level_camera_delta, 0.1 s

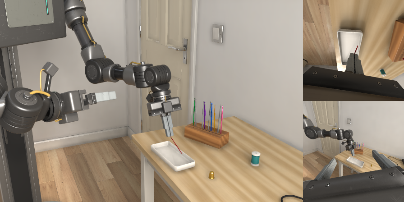R -147 256 774, 60 15 79, 78 -34 -53, 110. L 63 465 1023, 20 94 -26, 94 -11 33, 1. Camera 543, 0 32 95, 100 0 0

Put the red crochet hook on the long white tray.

R500500500 L495516493484490502499
